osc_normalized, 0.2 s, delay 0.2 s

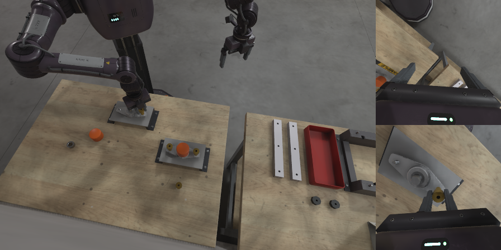R 425 -75 88, -1 0 -100, -11 99 0, 27. L 471 374 276, 0 0 -100, 0 100 0, 110. Base. Camera 973 -83 896, -42 20 -89, 41 91 1

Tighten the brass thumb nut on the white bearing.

[-0.001, -0.002, -0.006, 0.000, 0.002, 0.043, 0.24, 0.000, 0.000, 0.000, 0.000, 0.000, 0.000, -1.00, 0.000, 0.000, 0.000]
